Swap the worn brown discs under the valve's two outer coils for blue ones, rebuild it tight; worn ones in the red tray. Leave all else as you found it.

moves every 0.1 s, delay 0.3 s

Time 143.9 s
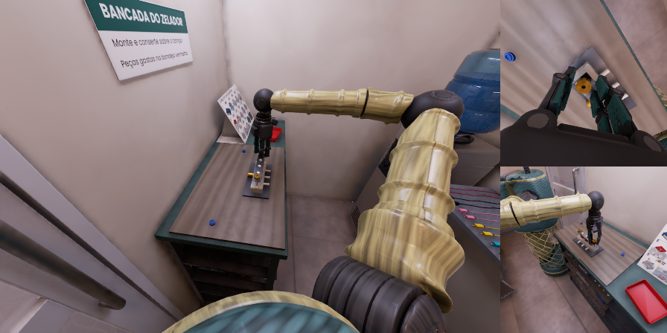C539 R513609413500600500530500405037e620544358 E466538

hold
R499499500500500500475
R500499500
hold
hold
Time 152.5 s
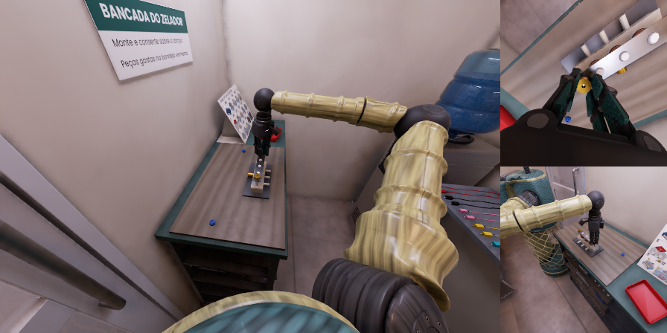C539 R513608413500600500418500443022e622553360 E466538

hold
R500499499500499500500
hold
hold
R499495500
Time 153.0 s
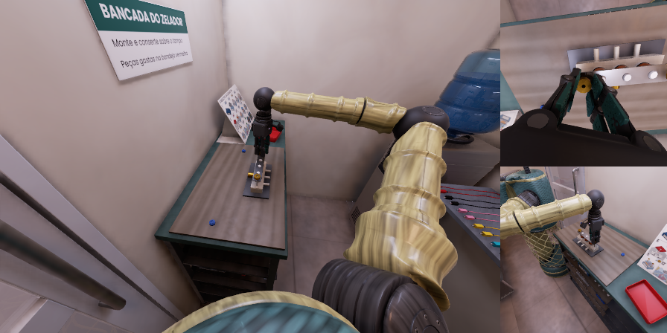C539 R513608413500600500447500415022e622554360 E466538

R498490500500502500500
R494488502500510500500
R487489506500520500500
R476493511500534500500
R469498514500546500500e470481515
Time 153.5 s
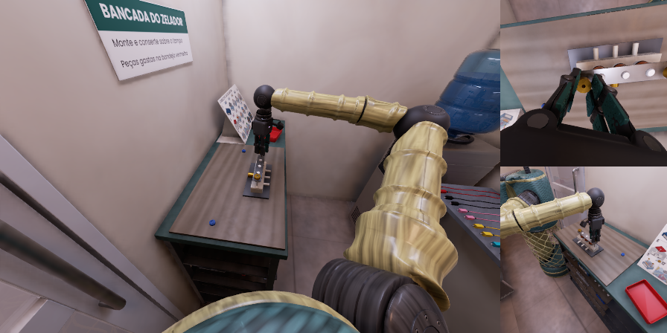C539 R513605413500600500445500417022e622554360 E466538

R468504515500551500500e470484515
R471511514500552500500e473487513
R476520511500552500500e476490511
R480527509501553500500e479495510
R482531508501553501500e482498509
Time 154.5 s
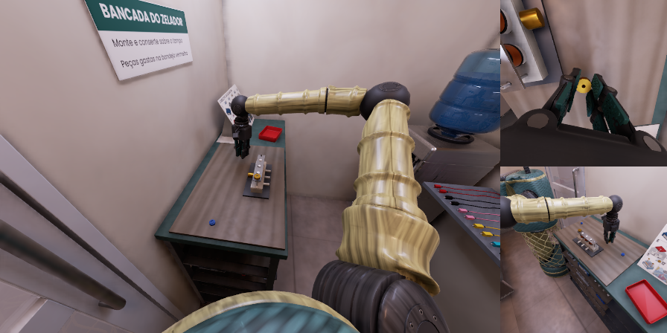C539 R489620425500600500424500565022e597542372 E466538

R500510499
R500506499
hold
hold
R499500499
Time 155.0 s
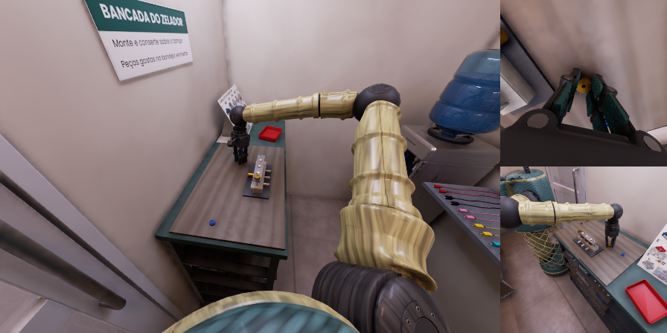C539 R488629426500600500439500579022e593543374 E466538

hold
hold
hold
R500500500500500500518
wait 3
R500494498500502500500
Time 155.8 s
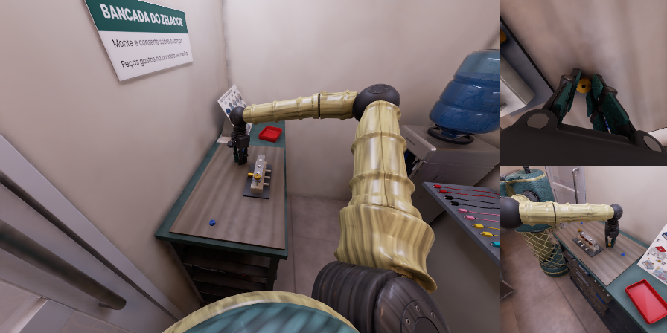C539 R488630426500600500438500579022e593544374 E466538

R500485497500504500500
R501479494500513500510
R503478488500527500500e509492493
R505479483500539500500e512492491
R507479481500546500500e514490489
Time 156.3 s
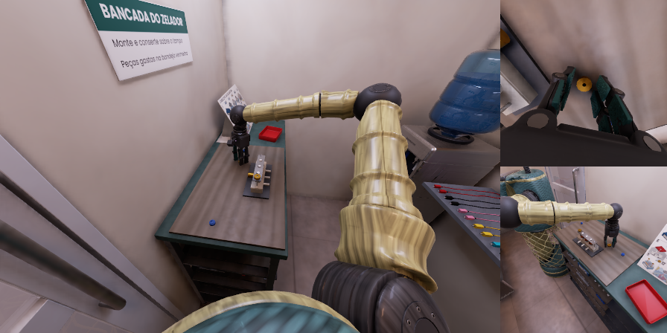C539 R488627425500600500441500581040e594543374 E466538

R508480479499549500500e513489489
R507480479499549500500e513489489
R507481479499549500500e511489489
R507482479499549500500e511489489
R507482478499549500500e510490489
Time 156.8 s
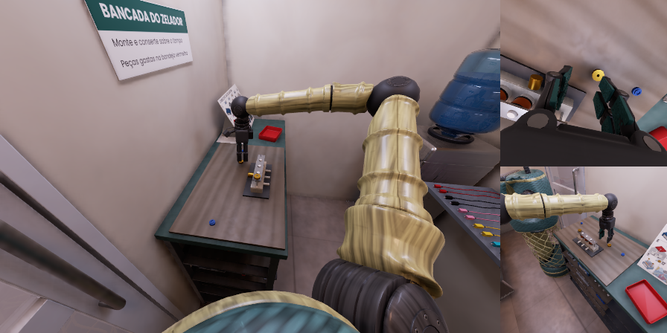C539 R491616417500600501507499600050e600537369 E466538

R508484478499549500500e510491489
R508488477499549500500e512492488
R508492476499549500500e511493489
R508495474499549500500e512494489
R509497474499549500500e512494488
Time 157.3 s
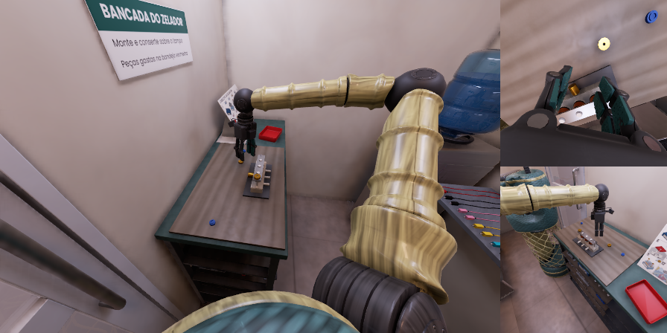C539 R495607406500600501584500555050e607532362 E466538

R510498473499549500500e513495488
R509498473499549500500e513496488
R509499473499549500500e512496488
R509499473499549500500e511496488
R509498473499549500500e512495487
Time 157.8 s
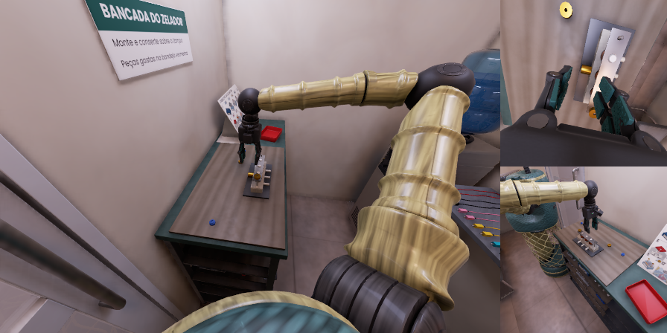C539 R500604392500600501595501468050e614529356 E466538

R509498475499545500500e510495488
R508499479499539500500e509495489
R505499484499527500500e506497493
R503499490499514500500
R501500495499506500500
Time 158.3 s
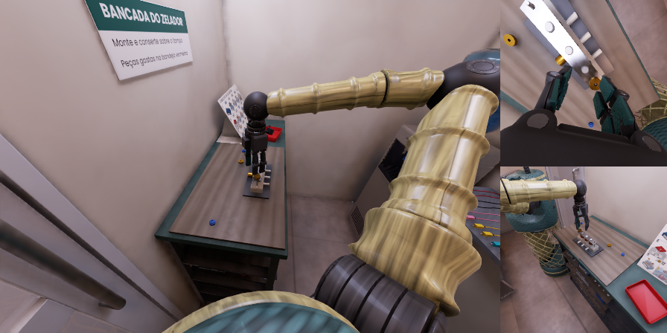C538 R505603378500600501535501406050e621527349 E466538

hold
hold
hold
R500506500500500500490
R501512501
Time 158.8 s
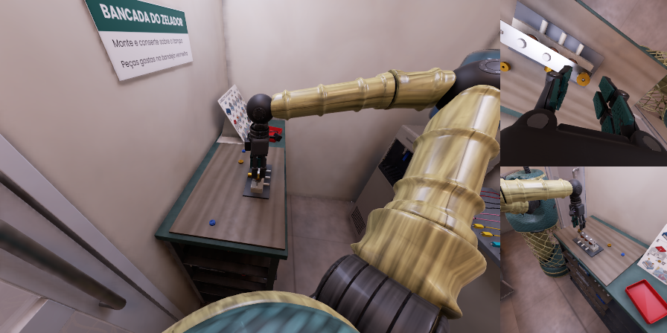C539 R507604373500600500508500400050e623526346 E466538

R501513501
R500510500
R500507499
R499504499
R499502500
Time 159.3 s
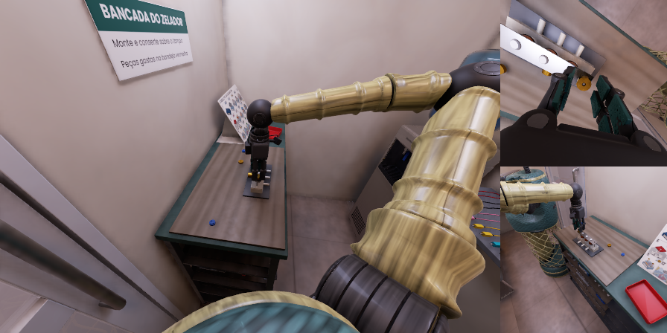C539 R507608373500600500508500400040e623527347 E466538

hold
hold
R500499499500500499472
hold
R499500500
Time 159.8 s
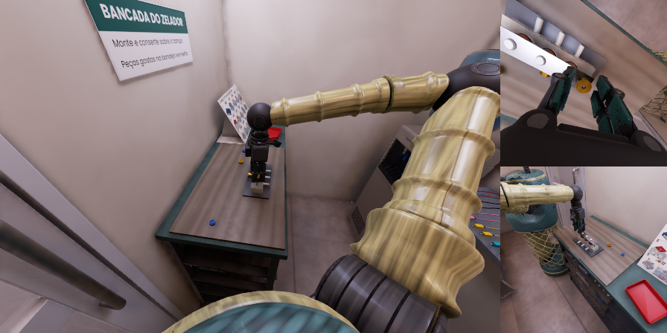C539 R507610373500600500508500400040e622527348 E466538

hold
hold
hold
R500500500500486500500e504509502
R500500500500470500500
R500500500500458500500e504514505
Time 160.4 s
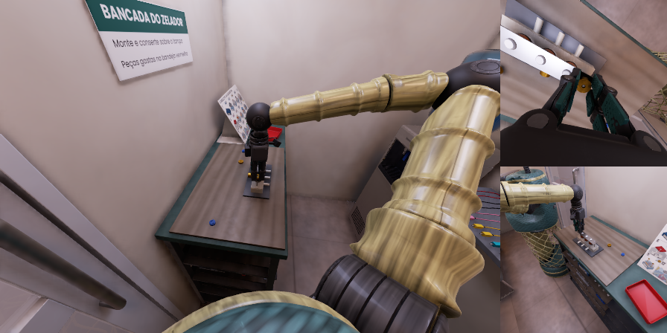C538 R507610373500600500508500400022e622527348 E466538

R500500500501451500500
R500500500501447501500
R500500500501446501500e504514503
R500500500501447500500
R500500500501446500500e503513504
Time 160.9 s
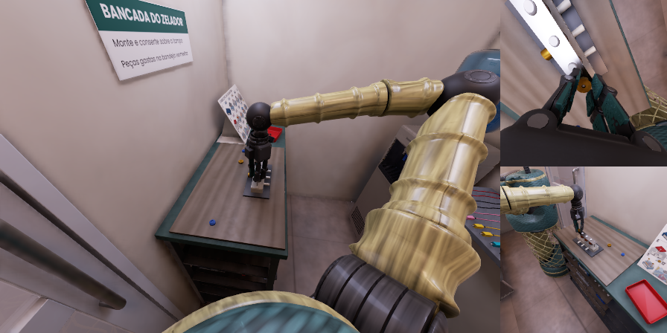C539 R507610373501600500560500420022e623532349 E466538

R500500500501447500500
R500500500500447500500
R500500500500447500500e502510503
R500500500501446500500
R500500500501447500500
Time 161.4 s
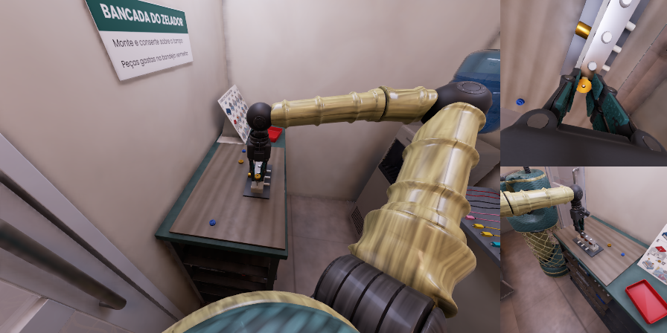C538 R507610373500600500600500508022e625538351 E466538

R500500500500448500500e503508502
R500500500500449500500
R500500500501449500500
R500500500501449500500
R500500500501449500500e502509502
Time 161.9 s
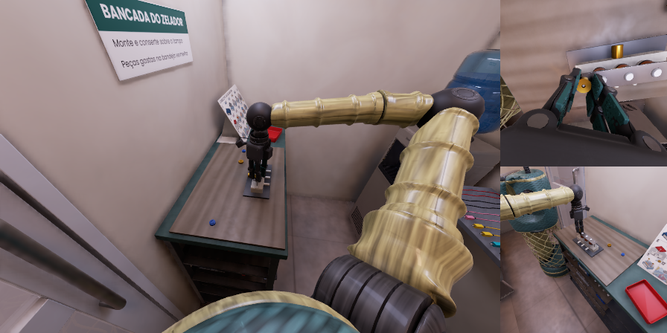C538 R507609373500600500549500587022e625542353 E466538

R500500500501449500500
R500500500501449500500
R500500500501449501500
R500500500501449501500
R500500500501449500500e502508502
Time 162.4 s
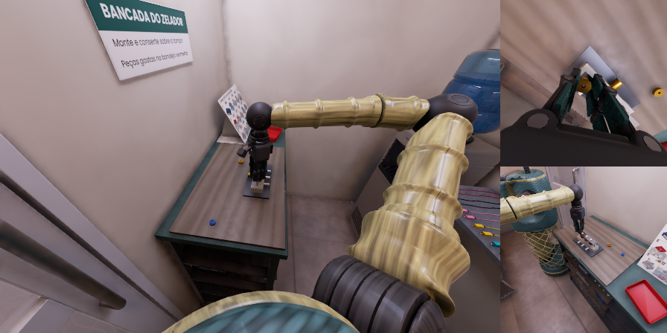C539 R507609373500600500458500591022e625545354 E466538

R500500500501449500500
R500500500500449500500
R500500500501448500500
R500500500501449500500
R500500500500450500500
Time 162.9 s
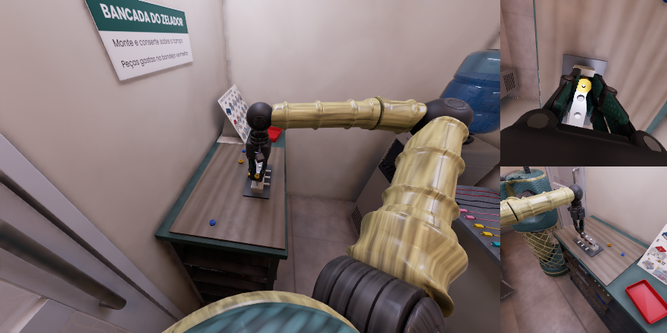C539 R507609373500600500402500519022e626548354 E466538

R500500500500449500500e502506501
R500500500500450500500
R500500500500455500500
R500500500500463500500
R500500500500477500500
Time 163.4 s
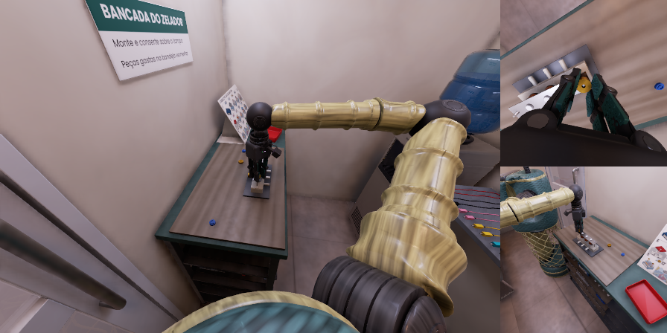C538 R507609373500600500427500432022e626549355 E466538

R500500500500492500515
hold
hold
hold
hold
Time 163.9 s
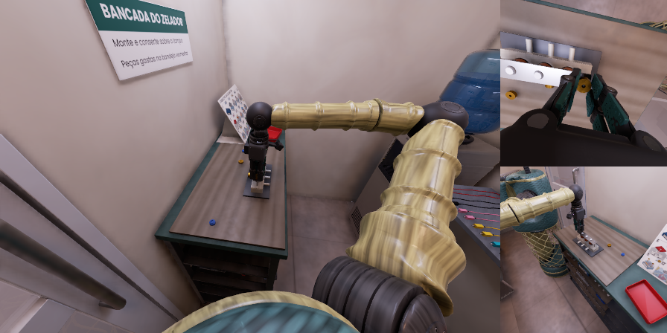C538 R507609373500600500473500404024e626550355 E466538

hold
R500500500500511500500
R500500500500524500500
R500500499500538500500e501502500
R499499499500547500500
R499500499500551500500
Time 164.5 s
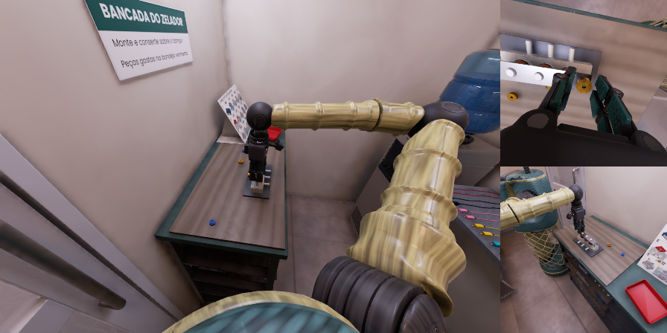C539 R507609373500600500467500406037e626550355 E466538

R499499500500552500500
R500499499500553500500
R500500499500554500500e500498499
R500500500500554500500
R499500500499553500500
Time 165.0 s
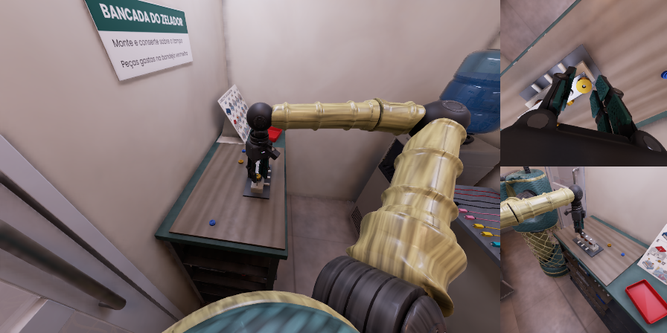C539 R507610373500600500408500461037e626549355 E466538

R499499499499552500500
R499499499500552500500e499496499
R500499500500552500500
R500500500500553500500
R500500500499553500500
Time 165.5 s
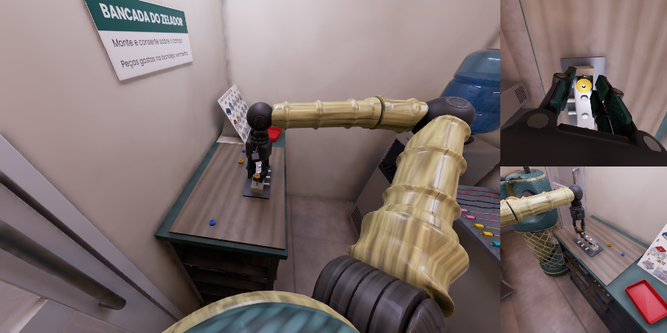C539 R507610373500600500417500556037e626546354 E466538

R499499499499552500500e499495499
R499499499500553499500
R500500500500552499500e499494499
R499500500500552500500
R500500499500553500500
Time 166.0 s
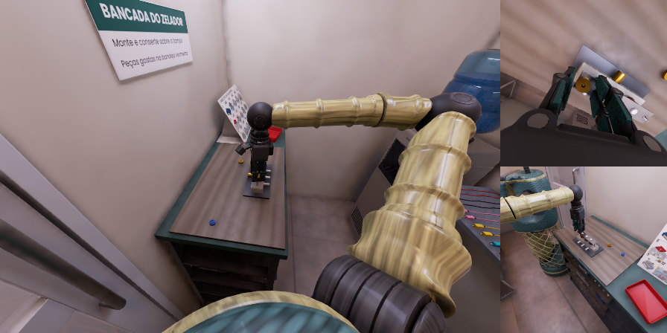C538 R507609373500600500500500600037e626544353 E466538

R500499499499553500500e499494498
R499499500499553500500
R499500500500553500500e499494498
R499500499500552500500
R500500499500553500500
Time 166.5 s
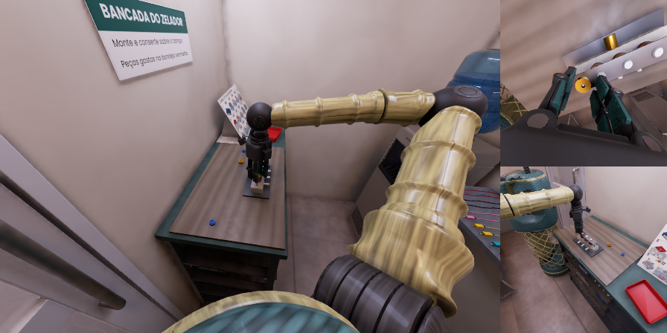C538 R507609373500600500583500556037e625540352 E466538

R500499500500553500500e499491497
R499499500500553500500
R500500500499553500500e498490497
R500500499499552500500
R499499499500545500500e498491497
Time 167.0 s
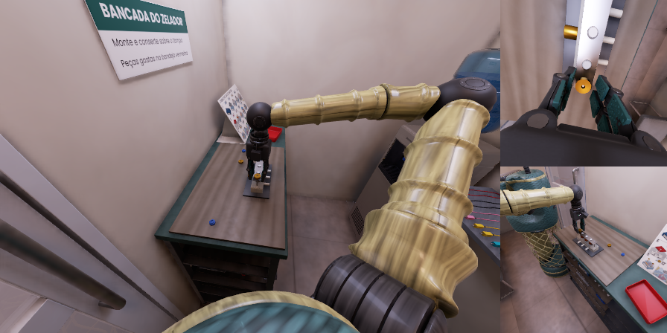C538 R507609373500600500593500463037e624535350 E466538

R499499499500535500500
R500500500500521500500
R500500500500508500500
hold
R499499499500500500475
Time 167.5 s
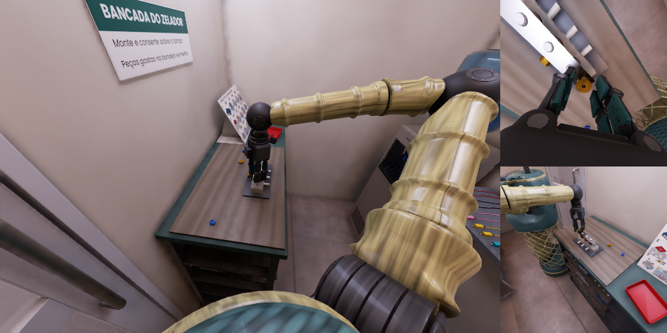C538 R507610373500600500532500405037e623530349 E466538

hold
hold
hold
hold
hold
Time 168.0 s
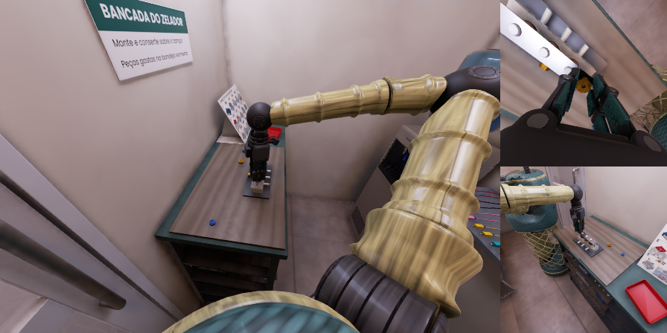C539 R507610373500600500525500403022e623529348 E466538

R500500500500489500500
R500500500500475500500e502509503
R500500500501462500500
R500500500501453500500e503512504
R500500500501448500500
R500500500501447500500e503513504
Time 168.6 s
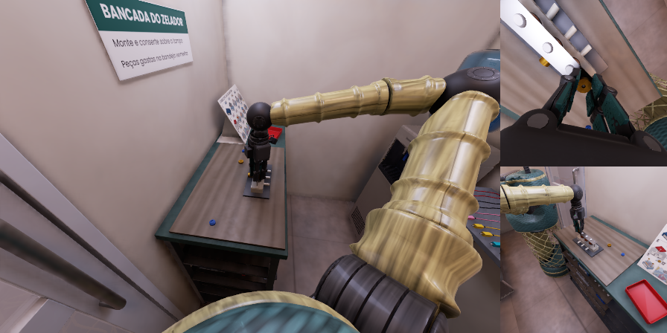C538 R507609373500600500542500409022e623531349 E466538

R500500500501447500500
R500500500501447500500
R500500500501447500500e503509502
R500500500501448500500
R500500500500447500500e503511503
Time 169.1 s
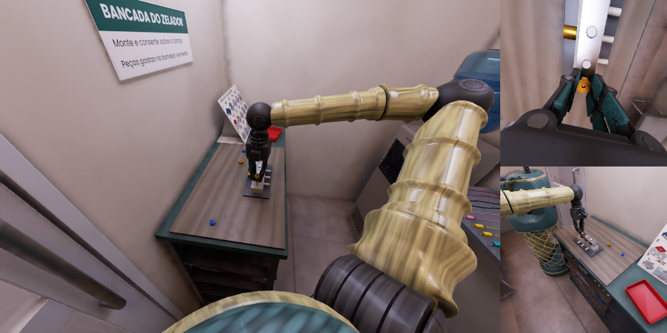C539 R507609373500600500598500479022e624537351 E466538

R500500500500447500500
R500500500500447500500
R500500500500447500500
R500500500500447501500e503510502
R500500500500448501500
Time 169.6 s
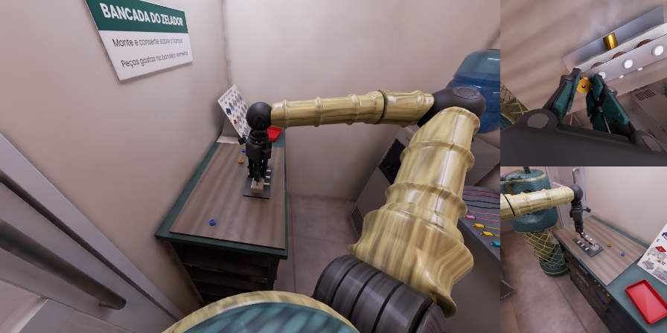C538 R507609373501600500572500569022e625541352 E466538

R500500500501448500500
R500500500501448500500e500508502
R500500500501447500500
R500500500501447500500
R500500500501447500500
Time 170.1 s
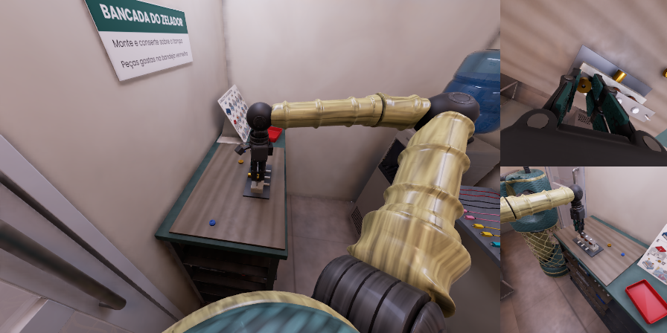C539 R507610373500600500483500599022e625544353 E466538

R500500500501447500500
R500500500501448501500e502508501
R500500500501448501500
R500499500501447501500
R500499500501447500500
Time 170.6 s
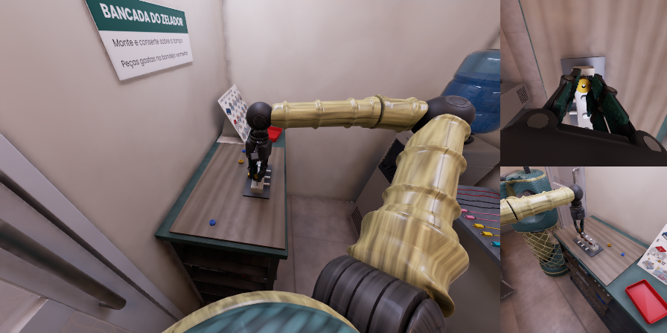C538 R507609373501600500408501540022e625546354 E466538

R500500500500447500500e500507502
R500500500500448500500
R500500500500448500500
R500500500501455500500
R500500500501465500500
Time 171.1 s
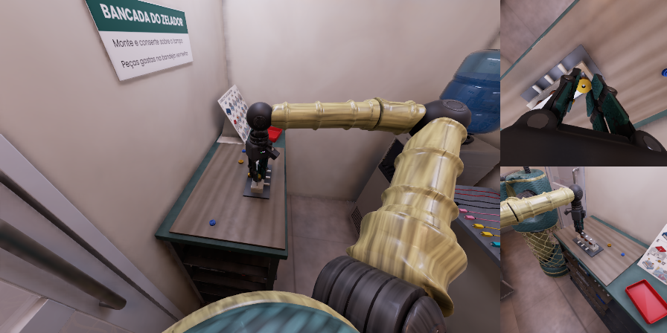C538 R507609373500600500416500446022e626549355 E466538

R500500500500479500500
R500500500500491500515
hold
hold
hold
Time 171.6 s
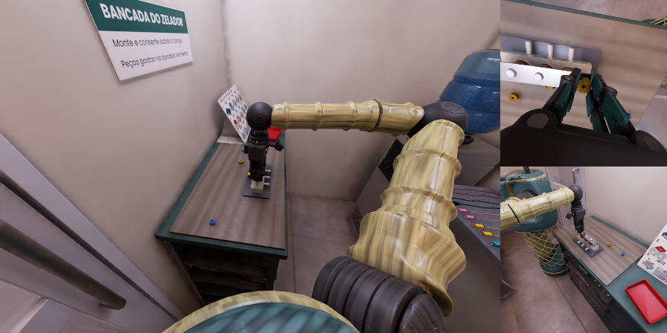C538 R507609373500600500472500404022e626550355 E466538

hold
R500499499
hold
hold
hold
R499500500500512500500
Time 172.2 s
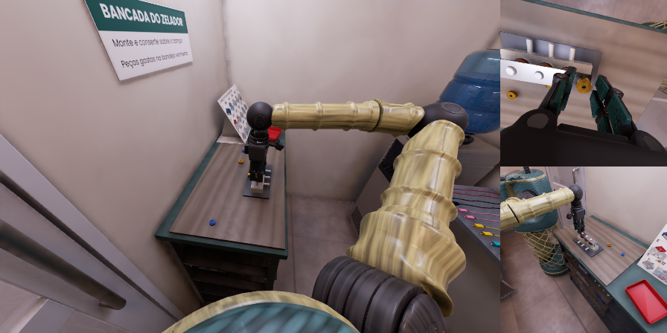C539 R507609373500600500473500404037e626551355 E466538

R499500500500525500500
R499499499500537500500e500500500
R500499499500547500500
R500500499500552500500
R500500500500552500500
R499499500499553500500
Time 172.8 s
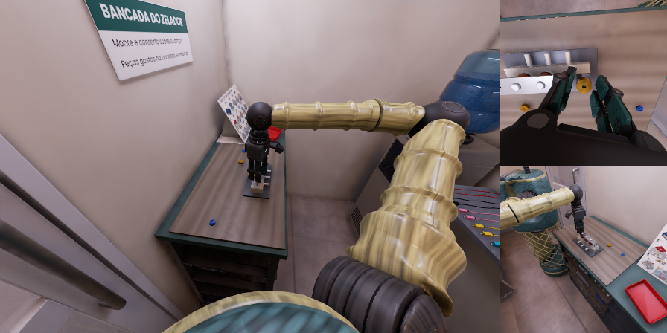C539 R507609373500600500444500417037e626550355 E466538

R499499499499553500500e500498500
R499500499500553500500
R500500500500553500500
R500499500500552500500
R499499499500552500500
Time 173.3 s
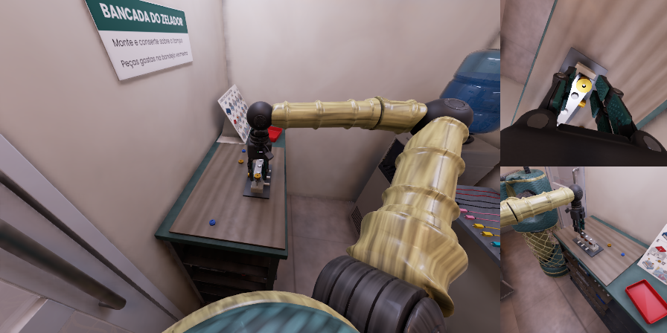C538 R507609373500600500400500500037e626548354 E466538

R499500499499552500500e499497499
R500500500499553500500
R500500500500553500500
R499499500500553500500e499494499
R499499499500553500500
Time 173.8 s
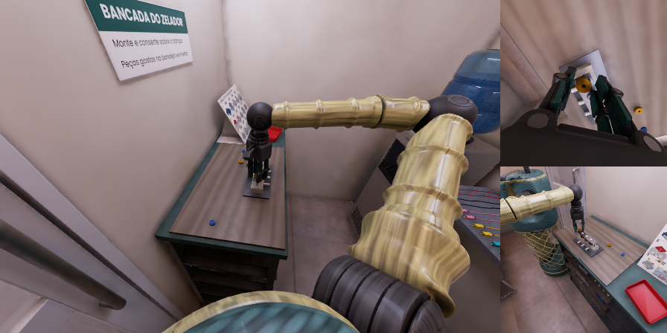C538 R507609373500600500444500583037e626546354 E466538

R500500499499553500500
R500500500499552500500e499494498
R500499500499552500500
R499500499500553499500e498495500
R499499499500553499500
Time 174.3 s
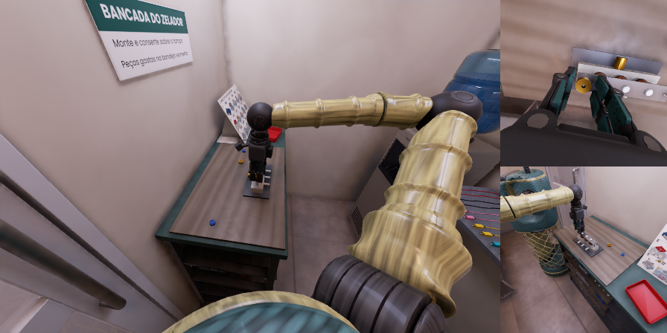C539 R507609373500600500538500592037e626543352 E466538

R499500499500553500500
R500499500500553501500
R500499499499552500500e499492497
R499499500499552500500
R499500500500553500500e498490497
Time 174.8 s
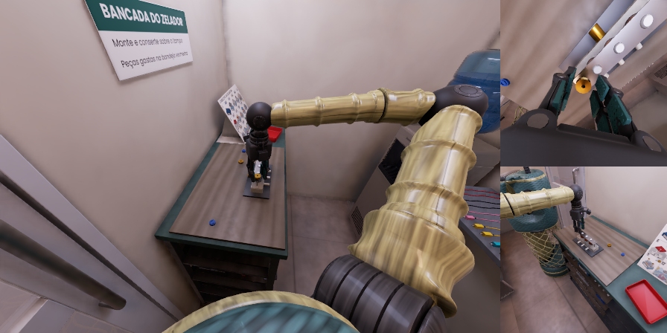C539 R507609373500600500598500520037e625539352 E466538

R500499500500553500500
R500500499500552500500e498489496
R499500500500545500500
R499500499499535500500
R500499499500521500500e499497499
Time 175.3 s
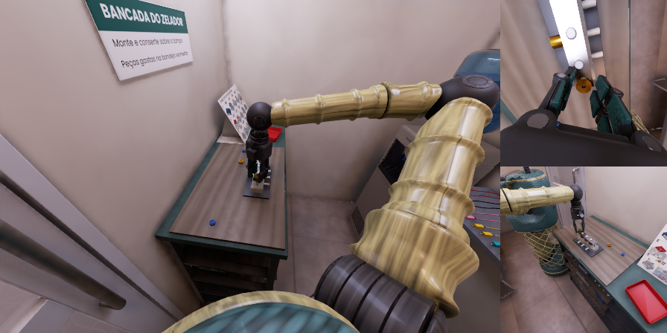C538 R507609373500600500571500430037e624533350 E466538

R500499500500508500500
hold
R499500500500500500475
hold
hold
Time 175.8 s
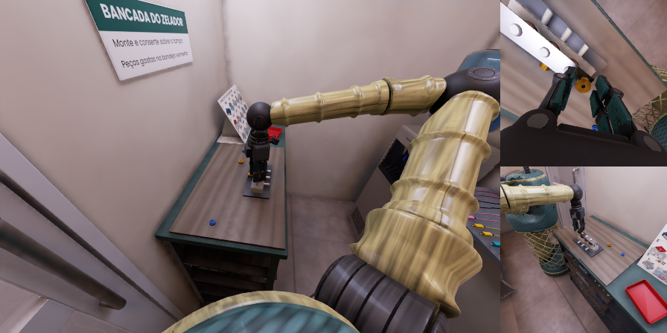C538 R507609373500600500525500403037e623530349 E466538

hold
hold
hold
R500500500500489500500
R500500500500475500500
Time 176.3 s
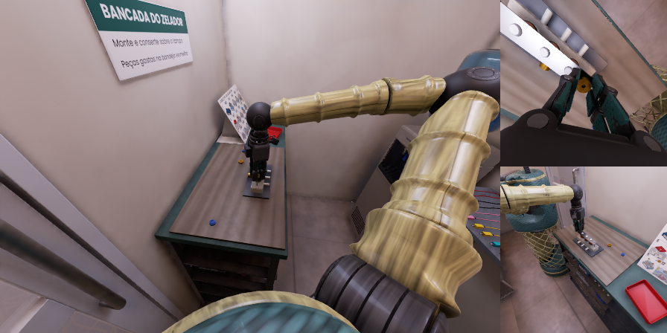C538 R507609373500600500525500403023e623530349 E466538

R500500500500462500500e503510503
R500500500501453500500
R500500500501448500500e503513504
R500500500501447500500
R500500500500448500500e503511504
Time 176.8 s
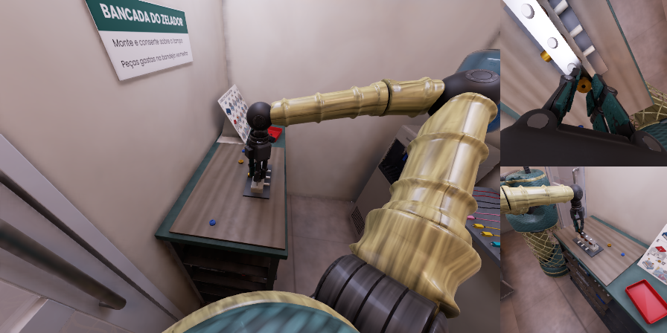C538 R507609373500600500555500417022e623532349 E466538

R500500500501448500500
R500500500501448500500e502510503
R500500500501447500500
R500500500500447500500
R500500500500447500500e502508502
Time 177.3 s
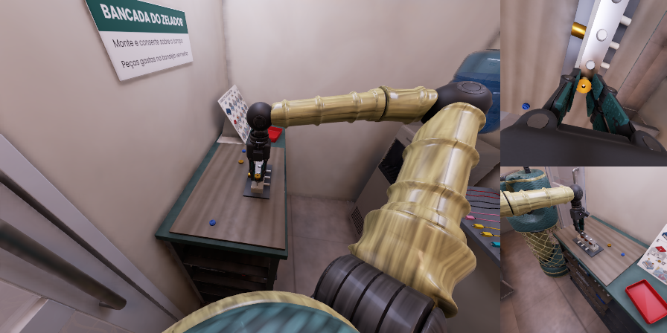C538 R507609373500600500600500498022e625538351 E466538

R500500500500447500500
R500500500501448500500
R500500500501448500500e502508502
R500500500501447500500
R500500500500447500500
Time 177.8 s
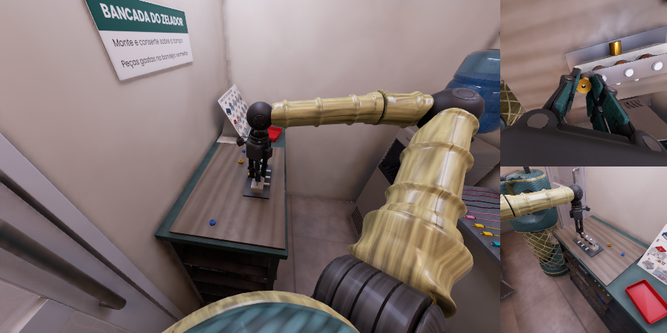C538 R507609373500600500557500582022e625542352 E466538

R500500500501447500500e501507502
R500500500501447500500
R500500500501447500500
R500500500501447500500
R500500500501448500500e500508502
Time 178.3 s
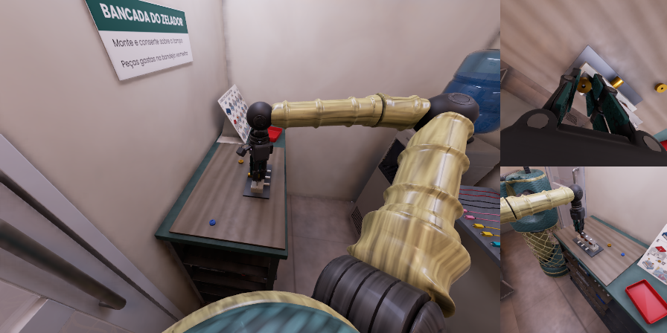C538 R507609373500600500464500593022e626545354 E466538

R500500500501447500500
R500499500501447500500
R500499500501447500500
R500499500500447500500
R500500500500447500500
